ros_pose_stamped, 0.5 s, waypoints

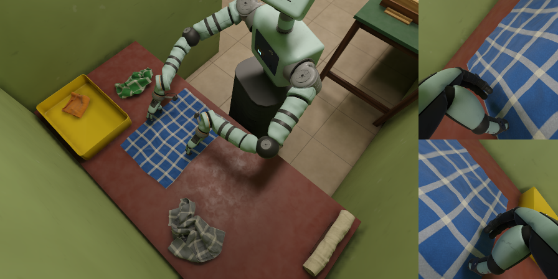R 654 -83 40, 0 0 -100, 93 37 0, 46, tips 13 10 104, 18 69 105, 4 69 105. L 555 167 39, 0 0 -100, -93 -37 0, 46, tips 13 -10 105, 18 -69 105, 3 -68 105. Base. Camera 697 606 1178, -19 -36 -91, -90 44 1
right_pose: {position: {x: 0.6543, y: -0.0834, z: 0.0395}, orientation: {x: -0.561, y: -0.828, z: 0.002, w: 0.000}}
right_gripper: {position: 0.0458}
right_thumb: {thumb_x: 0.0127, thumb_y: 0.0102, thumb_z: 0.1044}
right_index: {index_x: 0.0177, index_y: 0.0685, index_z: 0.1052}
right_middle: {middle_x: 0.0036, middle_y: 0.0686, middle_z: 0.1055}
left_pose: {position: {x: 0.5550, y: 0.1671, z: 0.0395}, orientation: {x: -0.828, y: 0.561, z: 0.002, w: 0.001}}
left_gripper: {position: 0.0457}
left_thumb: {thumb_x: 0.0127, thumb_y: -0.0102, thumb_z: 0.1048}
left_index: {index_x: 0.0176, index_y: -0.0687, index_z: 0.1051}
left_middle: {middle_x: 0.0033, middle_y: -0.0684, middle_z: 0.1050}
base: {forward: 0.0000, left: 0.0000, turn_left: 0.000}

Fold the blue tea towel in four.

right_pose: {position: {x: 0.6545, y: -0.0842, z: 0.0340}, orientation: {x: -0.562, y: -0.827, z: 0.000, w: 0.000}}
right_gripper: {position: 0.0460}
right_thumb: {thumb_x: 0.0129, thumb_y: 0.0104, thumb_z: 0.1044}
right_index: {index_x: 0.0176, index_y: 0.0682, index_z: 0.1052}
right_middle: {middle_x: 0.0037, middle_y: 0.0681, middle_z: 0.1054}
left_pose: {position: {x: 0.5542, y: 0.1663, z: 0.0340}, orientation: {x: -0.828, y: 0.560, z: -0.002, w: 0.001}}
left_gripper: {position: 0.0456}
left_thumb: {thumb_x: 0.0131, thumb_y: -0.0106, thumb_z: 0.1046}
left_index: {index_x: 0.0175, index_y: -0.0689, index_z: 0.1051}
left_middle: {middle_x: 0.0033, middle_y: -0.0683, middle_z: 0.1052}
base: {forward: 0.0001, left: -0.0001, turn_left: 0.000}
